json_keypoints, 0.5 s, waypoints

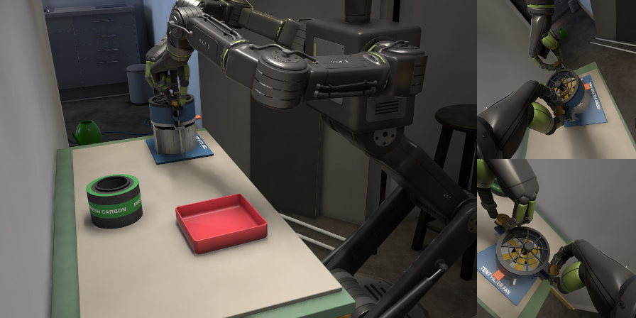R 478 -231 167, -1 0 -100, 97 24 -1, 18, tips 14 30 124, 24 63 125, 6 62 125, -10 43 56, -22 42 51. L 475 -72 168, 0 -1 -100, -32 95 -1, 16, tips 18 -30 124, 25 -61 125, 5 -62 125, -10 -41 57, -22 -42 51. Base. Camera 672 1103 486, -26 -89 -38, -95 30 -4
{"right": {"points": [478.7, -231.3, 287.3, 459.5, -235.9, 167.5, 496.0, -227.0, 167.2], "thumb": [14.0, 30.1, 124.0], "index": [23.5, 62.9, 124.7], "middle": [6.1, 62.3, 125.1], "ring": [-9.9, 42.6, 55.7], "little": [-22.2, 42.3, 50.6]}, "left": {"points": [474.9, -70.8, 288.3, 469.0, -55.1, 168.1, 480.8, -89.5, 168.5], "thumb": [17.7, -30.1, 123.8], "index": [24.8, -60.7, 125.4], "middle": [4.9, -62.1, 125.3], "ring": [-10.2, -41.4, 56.7], "little": [-21.7, -41.7, 51.4]}, "base": [0.0, 0.0, 0.000]}

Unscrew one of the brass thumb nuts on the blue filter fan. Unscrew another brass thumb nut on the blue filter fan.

{"right": {"points": [480.6, -231.8, 288.2, 473.9, -242.5, 168.4, 484.0, -222.5, 168.1], "thumb": [15.0, 50.1, 116.9], "index": [22.0, 55.0, 122.0], "middle": [6.1, 52.3, 121.2], "ring": [-10.0, 42.5, 55.8], "little": [-21.9, 42.3, 50.6]}, "left": {"points": [473.9, -71.7, 288.1, 463.0, -68.8, 168.2, 483.2, -77.0, 168.1], "thumb": [19.7, -49.0, 117.8], "index": [21.7, -47.4, 120.3], "middle": [6.0, -51.8, 120.1], "ring": [-10.2, -43.4, 55.7], "little": [-21.4, -41.7, 51.2]}, "base": [-0.1, 0.0, 0.000]}
